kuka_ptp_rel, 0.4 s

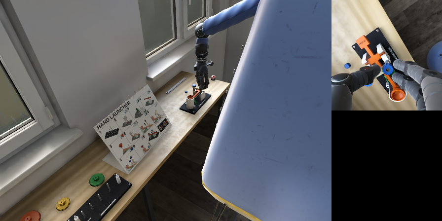R joints 78 74 -107 93 -61 -4 -36, 612 -670 897, 0 1 -100, -80 60 1, 25, tips 0 -24 176, 15 23 178, -15 23 178. Torso joints 912. Base. Camera 8 454 1701, 50 -61 -62, -81 -58 -8

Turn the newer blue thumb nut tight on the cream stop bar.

PTP_REL {A1 3.28, A2 -0.42, A3 -4.09, A4 0.37, A5 0.75, A6 0.33, A7 -41.02}
GRIP(16.1)
SET_thumb({thumb_x 0.0, thumb_y 4.0, thumb_z 0.1})
SET_index({index_x 0.0, index_y -4.1, index_z 0.1})
SET_middle({middle_x 0.0, middle_y -5.1, middle_z 0.1})
SET_torso({t1 -1.0})
